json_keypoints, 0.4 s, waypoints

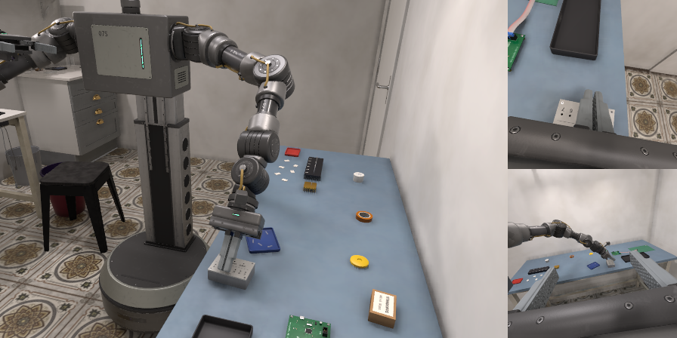R 435 -72 439, 16 98 -7, 98 -15 11, 110. L 686 555 55, 71 -6 -70, -9 -100 0, 3. Camera 1260 738 549, -89 -20 -40, -24 97 4
{"right": {"points": [416.4, -189.8, 447.3, 371.4, -61.9, 432.0, 499.2, -81.4, 445.8]}, "left": {"points": [600.8, 562.4, 140.1, 684.5, 543.3, 55.4, 686.6, 566.0, 55.5]}}

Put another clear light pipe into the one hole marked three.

{"right": {"points": [416.3, -189.9, 447.2, 371.4, -62.0, 432.0, 499.2, -81.5, 445.7]}, "left": {"points": [571.4, 556.9, 133.3, 662.0, 539.0, 56.0, 663.8, 558.9, 56.1]}}
